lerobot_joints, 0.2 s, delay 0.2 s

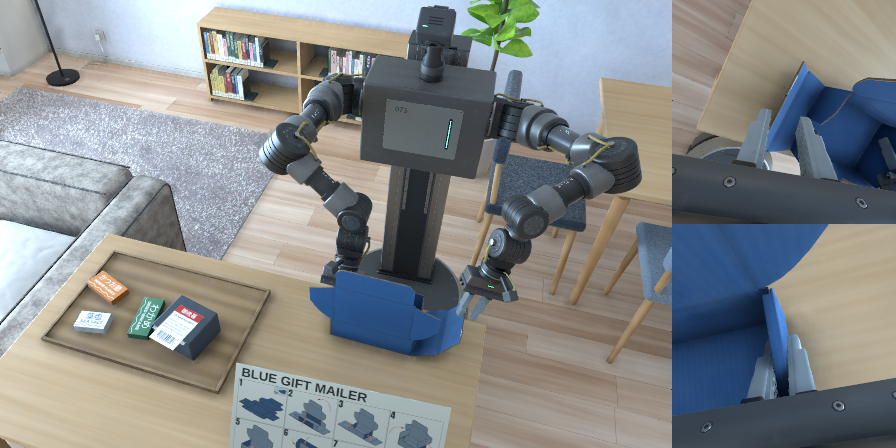R joints 101 10 -125 102 -57 -33 3, 614 -115 39, 61 -3 -79, -4 -100 0, 9. L joints 113 34 -122 102 -48 7 -6, 597 208 133, 26 -26 -93, 22 -92 32, 27. Torso joints 652. Base. Camera 1499 107 1227, -70 -18 -69, -26 96 1
{"right_j1.pos": 100.7, "right_j2.pos": 9.7, "right_j3.pos": -124.9, "right_j4.pos": 101.9, "right_j5.pos": -57.5, "right_j6.pos": -33.4, "right_j7.pos": 2.9, "right_grip.pos": 8, "left_j1.pos": 113.2, "left_j2.pos": 34.4, "left_j3.pos": -122.0, "left_j4.pos": 101.7, "left_j5.pos": -47.8, "left_j6.pos": 6.9, "left_j7.pos": -5.9, "left_grip.pos": 25, "t1.pos": 651.7, "forward.pos": 0.0, "left.pos": 0.0, "turn_left.pos": 0.0}

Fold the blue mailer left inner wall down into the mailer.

{"right_j1.pos": 99.8, "right_j2.pos": 9.6, "right_j3.pos": -125.5, "right_j4.pos": 101.3, "right_j5.pos": -56.7, "right_j6.pos": -34.7, "right_j7.pos": 2.6, "right_grip.pos": 0, "left_j1.pos": 105.8, "left_j2.pos": 49.1, "left_j3.pos": -121.7, "left_j4.pos": 105.4, "left_j5.pos": -35.0, "left_j6.pos": -1.0, "left_j7.pos": -31.6, "left_grip.pos": 41, "t1.pos": 650.8, "forward.pos": 0.0, "left.pos": 0.0, "turn_left.pos": 0.0}
